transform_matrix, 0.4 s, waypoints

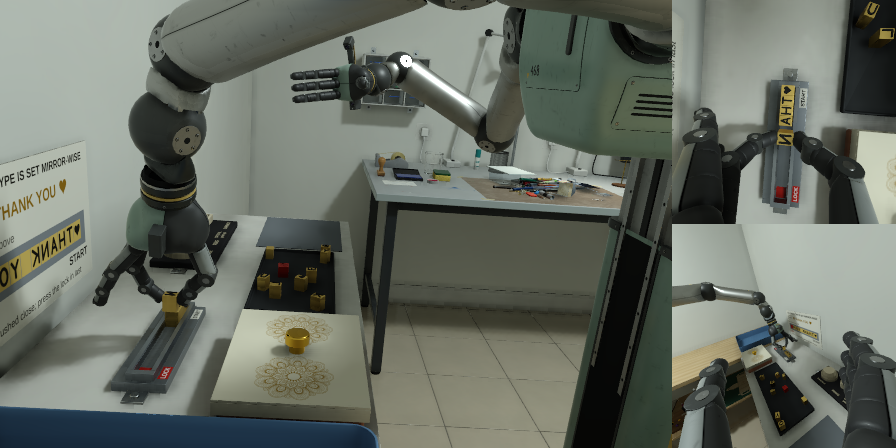R 454 -292 1124, 47 88 -7, 87 -47 -12, 126, tips 0 -75 145, 23 74 147, 0 74 147, -23 74 147. L 649 178 866, 9 -32 -94, -99 1 -10, 13, tips 0 18 144, 23 -84 143, 0 -13 146, -23 -78 145. Base. Camera 474 819 1152, -5 -96 -27, -100 3 7
right matrix: 0.141 0.872 0.470 0.454 0.003 -0.475 0.880 -0.292 0.990 -0.122 -0.070 1.124; gripper: 0.126; thumb: 0.000 -0.075 0.145; index: 0.023 0.074 0.147; middle: 0.000 0.074 0.147; ring: -0.023 0.074 0.147
left matrix: -0.041 -0.995 0.092 0.649 -0.947 0.009 -0.323 0.178 0.320 -0.100 -0.942 0.866; gripper: 0.013; thumb: 0.000 0.018 0.144; index: 0.023 -0.084 0.143; middle: 0.000 -0.013 0.146; ring: -0.023 -0.078 0.145
base: 0.000 0.000 0.000

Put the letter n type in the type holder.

right matrix: 0.139 0.872 0.470 0.454 0.004 -0.475 0.880 -0.292 0.990 -0.121 -0.070 1.124
left matrix: -0.044 -0.995 0.093 0.651 -0.947 0.012 -0.321 0.178 0.318 -0.102 -0.942 0.862; gripper: 0.000; thumb: 0.000 0.010 0.141; index: 0.023 -0.089 0.140; middle: 0.000 -0.001 0.141
base: -0.001 0.000 0.000
